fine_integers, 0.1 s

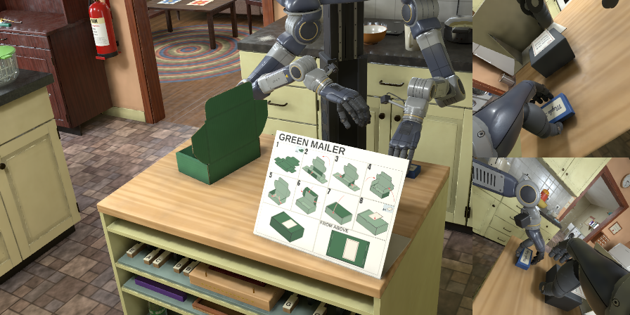R 439 -154 147, 33 23 -91, 75 53 40, 58, tips 15 10 124, 21 83 126, 4 83 125, -13 84 121, -27 86 109. L 519 -51 20, 0 0 -100, -68 73 0, 56, tips 15 -14 125, 21 -84 126, 4 -88 125, -12 -89 122, -28 -91 108. Base. Camera 1947 -721 885, -88 11 -46, 17 98 -9
43891,-15364,14705,13316,25767,5437,5810,1483,1022,12444,2093,8319,12556,407,8344,12525,-1253,8355,12134,-2723,8624,10946,51903,-5079,1990,11455,-29227,-68,5646,1543,-1445,12458,2060,-8392,12588,364,-8791,12529,-1235,-8939,12181,-2755,-9134,10820,0,0,0

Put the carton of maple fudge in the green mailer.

43892,-15362,14704,13315,25769,5417,5827,1489,1030,12445,2089,8383,12553,410,8360,12528,-1250,8371,12135,-2724,8621,10948,51885,-5105,2006,11454,-29237,-52,6871,1542,-533,12452,2061,-8875,12555,361,-8855,12527,-1228,-8906,12182,-2752,-8956,10913,-15,-4,-1
